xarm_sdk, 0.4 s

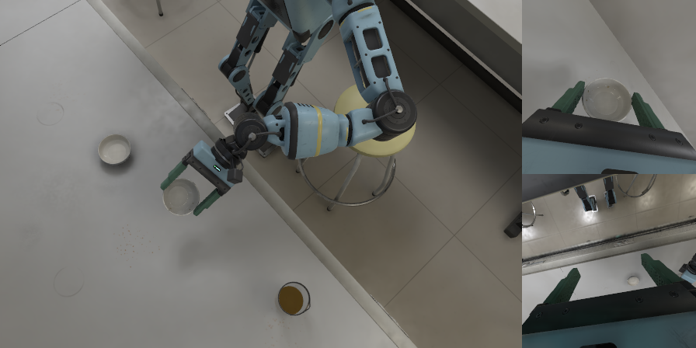R 297 40 1311, 0 0 -100, 0 100 0, 110. L 622 385 1045, 91 -2 -42, 24 -81 54, 84. Camera 701 660 1919, -26 -22 -94, -75 66 6
right.set_servo_cartesian([296.5, 39.6, 1311.1, -179.9, 0.1, 180.0])
right.set_gripper_position(850)
left.set_servo_cartesian([622.4, 384.6, 1044.9, 128.1, -46.5, 59.3])
left.set_gripper_position(649)

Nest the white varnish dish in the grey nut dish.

right.set_servo_cartesian([296.4, 39.6, 1311.0, -180.0, 0.1, 180.0])
left.set_servo_cartesian([636.6, 291.1, 1027.8, 143.2, -56.7, 36.1])
left.set_gripper_position(603)
